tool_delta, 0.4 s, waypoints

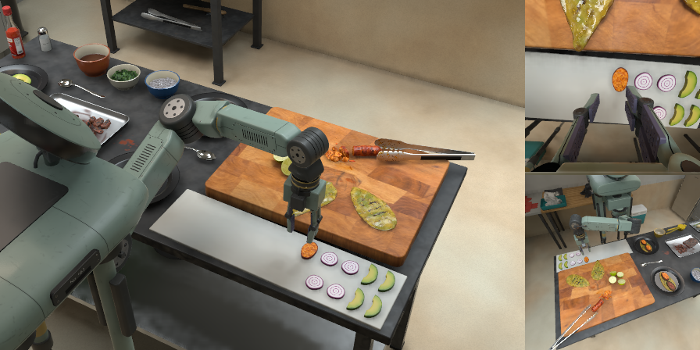R 102 1129 1106, 0 100 0, 91 0 -42, 42. Base. Camera 1228, 1 66 75, 100 -1 0

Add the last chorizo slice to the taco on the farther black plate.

R486518510499500500500 B500500500
